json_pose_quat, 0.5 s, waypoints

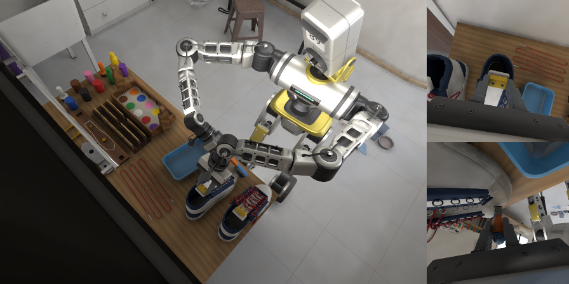R 382 -120 888, -10 75 -66, -72 -51 -47, 21. L 564 -94 962, 45 -5 -89, -11 -99 0, 35. Base. Camera 820 93 1859, -41 -27 -87, -62 78 5
{"right": {"position": [0.382, -0.120, 0.888], "rotation": [0.359, -0.846, 0.338, 0.204], "gripper": 0.021}, "left": {"position": [0.564, -0.094, 0.962], "rotation": [0.013, 0.971, -0.055, 0.232], "gripper": 0.035}, "base": [0.000, 0.000, 0.000]}

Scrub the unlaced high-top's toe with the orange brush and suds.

{"right": {"position": [0.385, -0.140, 0.903], "rotation": [0.357, -0.848, 0.340, 0.194], "gripper": 0.000}, "left": {"rotation": [0.013, 0.971, -0.056, 0.230], "gripper": 0.000}}
